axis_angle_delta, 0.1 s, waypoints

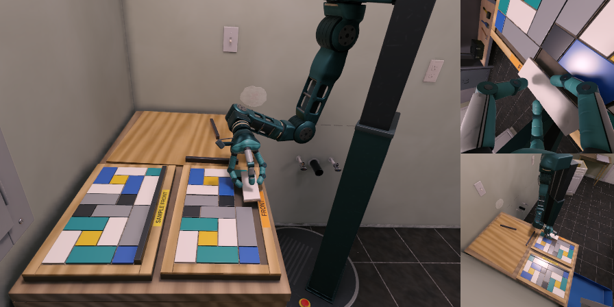R 151 379 73, -49 40 -78, 45 -65 -62, 47, tips 0 -27 150, 30 17 152, -30 17 152. Base. Camera -156 1027 565, 45 -75 -49, -84 -54 6

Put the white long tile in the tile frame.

position: 0.0 0.0 0.0; rotation: 0.77 -0.62 -0.14 0.3; gripper: 3.2; thumb: 0.0 0.0 0.1; index: -1.1 -0.7 -0.4; middle: 1.1 -0.6 -0.3
base: 0.0 0.0 0.0
